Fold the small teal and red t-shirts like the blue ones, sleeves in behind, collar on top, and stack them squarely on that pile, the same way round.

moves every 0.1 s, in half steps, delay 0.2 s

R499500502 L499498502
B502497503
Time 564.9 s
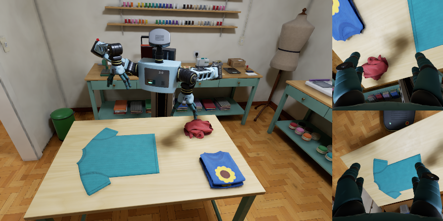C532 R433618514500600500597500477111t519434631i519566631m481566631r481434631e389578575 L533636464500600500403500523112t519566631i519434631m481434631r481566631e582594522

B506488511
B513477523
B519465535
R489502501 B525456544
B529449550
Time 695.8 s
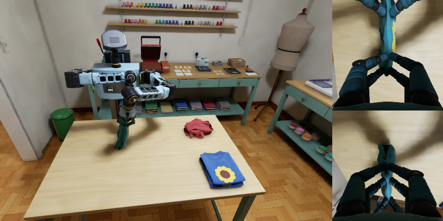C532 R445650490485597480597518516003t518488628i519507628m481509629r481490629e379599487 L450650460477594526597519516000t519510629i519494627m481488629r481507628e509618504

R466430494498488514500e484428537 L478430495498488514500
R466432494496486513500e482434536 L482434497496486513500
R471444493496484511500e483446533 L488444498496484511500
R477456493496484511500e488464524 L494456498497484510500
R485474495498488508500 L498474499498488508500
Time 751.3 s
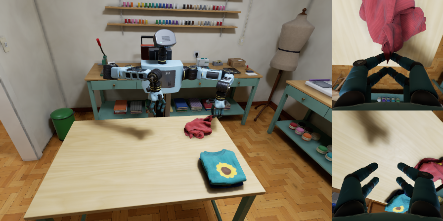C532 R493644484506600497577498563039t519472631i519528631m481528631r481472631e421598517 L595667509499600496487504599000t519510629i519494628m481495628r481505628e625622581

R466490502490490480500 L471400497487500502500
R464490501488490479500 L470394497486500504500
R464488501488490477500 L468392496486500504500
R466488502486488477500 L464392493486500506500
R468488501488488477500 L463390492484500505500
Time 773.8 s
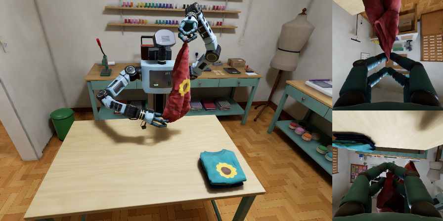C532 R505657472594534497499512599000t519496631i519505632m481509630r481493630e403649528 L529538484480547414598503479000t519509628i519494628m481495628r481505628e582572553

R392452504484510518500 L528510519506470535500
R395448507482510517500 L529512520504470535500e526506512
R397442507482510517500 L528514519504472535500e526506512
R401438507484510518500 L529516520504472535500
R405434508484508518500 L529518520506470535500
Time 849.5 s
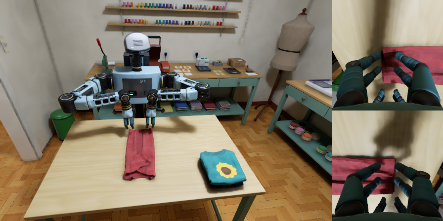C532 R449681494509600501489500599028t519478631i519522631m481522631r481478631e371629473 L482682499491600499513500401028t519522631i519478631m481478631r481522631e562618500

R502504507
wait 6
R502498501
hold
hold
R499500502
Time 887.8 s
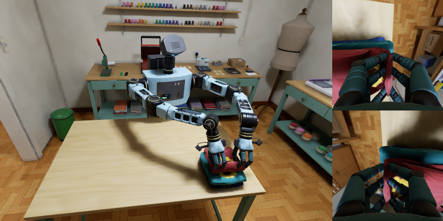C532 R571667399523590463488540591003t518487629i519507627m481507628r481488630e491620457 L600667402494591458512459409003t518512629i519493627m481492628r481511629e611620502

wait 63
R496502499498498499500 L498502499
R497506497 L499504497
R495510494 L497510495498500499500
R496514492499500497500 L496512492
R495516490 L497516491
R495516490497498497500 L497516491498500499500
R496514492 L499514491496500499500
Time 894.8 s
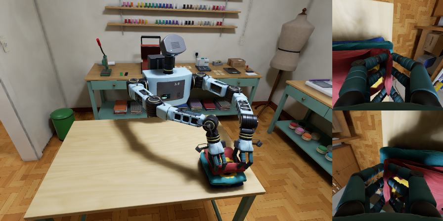C532 R571668397524590462488541590003t518487629i519507627m481507628r481488630e491620457 L600668401494591458512459410003t518512629i519493627m481492628r481511629e610621501

R495510494 L498510493
R497504495498500499500e506506506 L499504496e490498493
Rt500522489i500473482m500472481r500534477e508500507 L499500497t500478488i500527482m500529480r500468478
R497496497498500499500t500520490i500475484m500473483r500532479 L499496497498500499500t500480490i500524485m500526483r500470481
R497496497498500499500t500518492i500478487m500477486r500528483 L497496497t500481491i500523487m500525485r500472483
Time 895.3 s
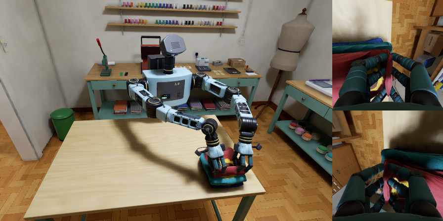C532 R571671395525589462488542590003t518487629i519507627m481507628r481488630e491622457 L600671399495590457512458410003t518512629i519493627m481492628r481511629e608622500

R497496497t500514494i500484492m500483491r500523488 L497496497498500499500t500486494i500516492m500519490r500478489
R497498497498500499500t500512495i500487494m500486493r500520490 L499496497t500496499i500501500m500503499r500494498
R499496497t500508497i500492496m500491496r500514493 L499496497496500499500t500504501i500491503m500492502r500505501
R498496499496500499500t501500500i500503501m500503501r500503498 L499496497t500507502i500487504m500489503r500508502
R496496499t500494502i500511503m500511503r500494501 L499496497t500508501i500487503m500488502r500509501
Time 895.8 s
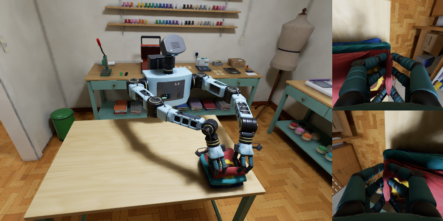C532 R571671394525588461488543589004t518487629i519507627m481507628r481488630e492622458 L600671398495590456512457411004t518513630i519493628m481491628r481512630e607621499

R497496497t500491502i500514504m500513503r500491501 L499496497498500499500t500507501i500490502m500490502r500508501
R497496497498500499500t500491501i500513503m500513502r500490501 L497496497t500503500i500496500m500496500r500504500
Rt500496500i500507501m500507501r500494500 L499498497498500499500m500499500
R496498501498500499500i500502500m500502500r500498500 L498498499
R496498501
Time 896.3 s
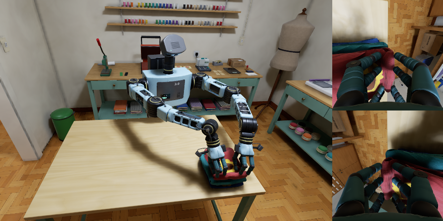C532 R571671393525588459488545589023t518480631i519519631m481519631r481481631e493622458 L600671397495589455512455411027t518522631i519479631m481478631r481521631e607621499

Rm500499500
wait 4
R496498505
hold
hold
hold
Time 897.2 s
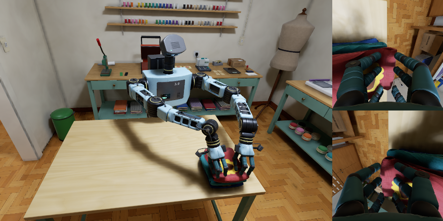C532 R571671393526587459489545588027t518478631i519522631m481521631r481478631e493622458 L600671396495589454512455411026t518521631i519479631m481478631r481521631e607621499

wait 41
R495494503 L497494501
R494490505 L497490503
R494482505 L497480503
R496474505 L497472503
R496464505 L499464504
R496456507 L498456506
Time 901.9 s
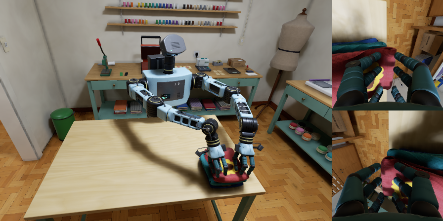C532 R571669393526587459489545588027t518478631i519522631m481521631r481478631e492621458 L600669396495589454512455411026t518521631i519479631m481478631r481521631e607620499

R494452511 L496452511
R494450519502500501500 L494448519502500501500
R491446537507502504500 L492444537506500502500
R489444555513502506500 L491444556512500502500
R488450572517502507500 L488450572518500503500
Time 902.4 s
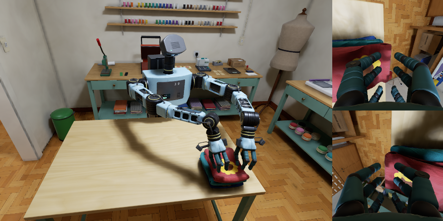C532 R571661394525587459489545589027t518478631i519522631m481521631r481478631e491617457 L600661398495589454512455411026t518521631i519479631m481478631r481521631e608617500

R487458582520502509500e490470499 L487460582522500503500
R486472584520502509500 L487472582522500503500
R484482583522502511500 L487482582522502503500e525484527
R485488581522502509500 L487488582524502503500e523486528
R485492581524502510500 L487492582526500504500e519488525
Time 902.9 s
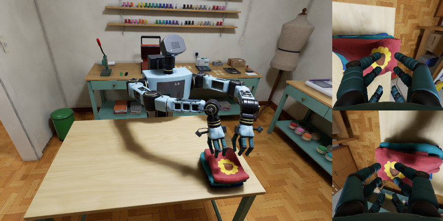C532 R569651408521593468488535593027t518478631i519522631m481521631r481478631e488611456 L598652412494593464513465407026t518521631i519479631m481478631r481521631e614612506

R486496577523500507500 L486494577524500503500e517494520
R487498569521500507500 L487496567522500505500e514496517
R490498553517500505500 L490498553516500503500
R493500536 L492500537512500502500
R496500520508500502500
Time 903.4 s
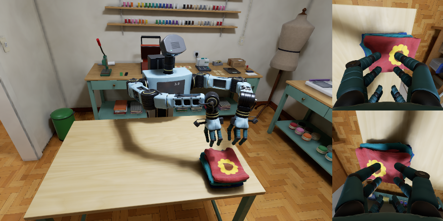C532 R567650424515597482487520597027t518478631i519522631m481521631r481478631e486610455 L596650428492597479513480403026t518521631i519479631m481478631r481521631e620610512

R497500510504500501500
hold
hold
hold
hold
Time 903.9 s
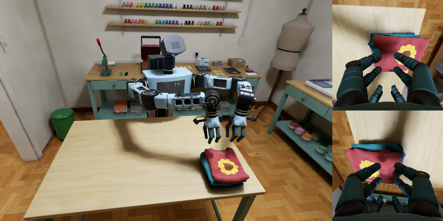C532 R566650429513598488487514598027t518478631i519522631m481521631r481478631e486610456 L595650432491598484513486402026t518521631i519479631m481478631r481521631e621610514

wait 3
R492498504 L497498501502498501500t500512500i500488500m500488500r500512500
R484494510499500502500 L496498501502494501500t500522500i500478500m500479500r500522500
R468488521499502504500 L496496499502486501500m500480500r500520500
R452482531 L495496496500478500500
R434478542500504506500 L494496494502468501500
R422476549500504508500 L492496493502462501500
R412476552499504510500 L492494491502460501500
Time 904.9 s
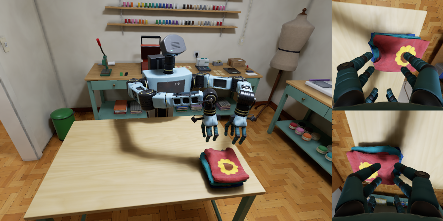C532 R563648431512598487488514598027t518478631i519522631m481521631r481478631e482609454 L595650432491598485520487403067t518542631i519459631m481459631r481541631e620609513

R408476553499504510500 L494494492502458501500
R405478554501504511500 L494494492502458501500
R402482553501506511500e425474493 L492494491504458501500
R398486552501508509500e417470497 L492494491504458501500
R394486551501510504500e410472501 L494496492504458501500
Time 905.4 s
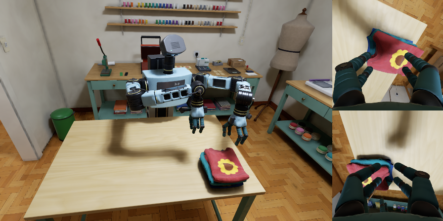C532 R546644442506599486490515598027t518478631i519522631m481521631r481478631e468608450 L594649430495599485547488412070t518543631i519457631m481457631r481543631e618609511

R390488549502510501500e405488504 L494496492502458501500
R388488549502512501500 L494496492502458501500
R384490548504512501500 L494494492502458501500e483490486
R385492546502512501500 L494494492502460501500e481486486
R391494541502512501500 L496494492502462501500e483492486
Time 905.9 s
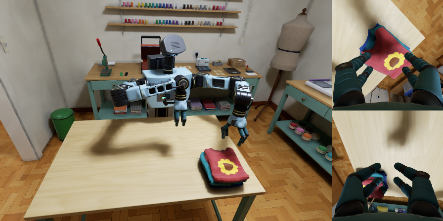C532 R524641452503599485496515599027t518478631i519522631m481521631r481478631e448603450 L594648428499599486571491430070t518543631i519457631m481457631r481543631e615607508

R404496537502510501500 L494496494502468501500
R428498528 L497498497501476503500
R452500519502506501500 L498498499500484500500
R474500511 L500498500500492500500
hold
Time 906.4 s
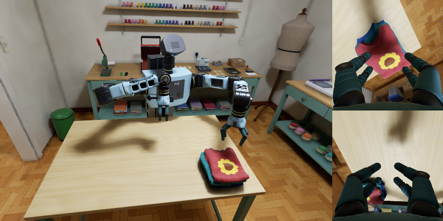C532 R503640460503599485503514599027t518478631i519522631m481521631r481478631e429605455 L592647426502599488587493451070t518543631i519457631m481457631r481543631e612606506

R495498503501500503500
R499498502
hold
hold
hold
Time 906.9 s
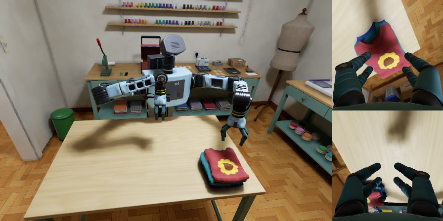C532 R500640461502599486505514599027t518478631i519522631m481521631r481478631e426605456 L593647426502599488589493454070t518543631i519457631m481457631r481543631e612606505

hold
L501500504
R501500503
hold
hold
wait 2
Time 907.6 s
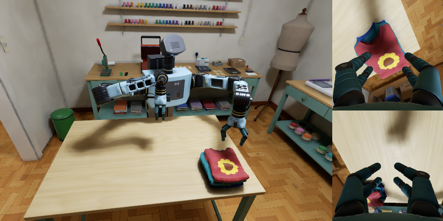C532 R500640462502599486505514599027t518478631i519522631m481521631r481478631e426605456 L593647426502599488589493454070t518543631i519457631m481457631r481543631e612606505

L501498503
L503498505 B500500499
L506498506500498500500 B500500497
L508498509 B500500495
L512498510500496500500 B500500494
L513498512500496500500 B500500493
L518500516500496500500 B500500492
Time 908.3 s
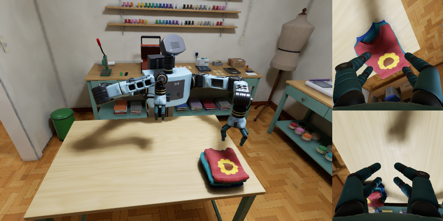C532 R499640462502599486506514599027t518478631i519522631m481521631r481478631e426605456 L593647426502599488588493454070t518543631i519457631m481457631r481543631e612606505

L521500519500494500500 B500500490
L523500520500494500500 B500500488
L527498521500494500500 B500500487
L528498524500494500500 B500501486
L531498527500492500500e521496526 B500501485
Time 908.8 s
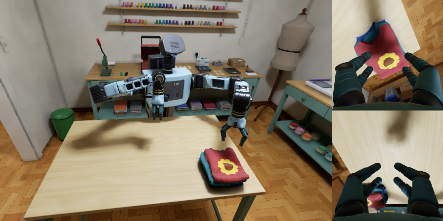C532 R496640462501599486509514599027t518478631i519522631m481521631r481478631e423605459 L592647426502599488589493454070t518543631i519457631m481457631r481543631e614606504

L535498528500492500500 B500500483
L537498530500490500500 B500500482
L538498531500490500500 B500500481
L540498533500490500500 B500500480
L544500535500490500500 B500500479
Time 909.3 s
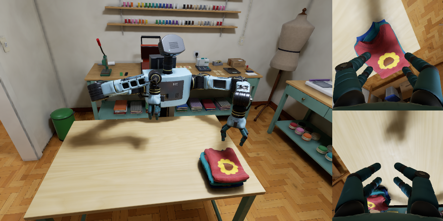C532 R491640463500599486515514598027t518478631i519522631m481521631r481478631e418606464 L592647426502599488589493454070t518543631i519457631m481457631r481543631e616606504

L546498535500490500500 B500501478
L547498538500488500500 B500501478
L549498538500488500500 B500500477
L548500540500488500500 B500500476
L550500541503488499500 B500500475
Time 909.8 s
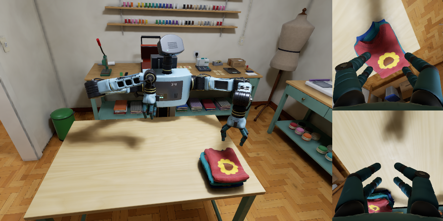C532 R484640464499599486522514597027t518478631i519522631m481521631r481478631e411606471 L593647426502599487589493454070t518543631i519457631m481457631r481543631e620607502

L550498541503488499500 B500501475
L554498542502488501500 B500501475
L554498542500488500500e528502544 B499500475
L556500543500486500500 B499500474
L553498544501486498500 B500500474
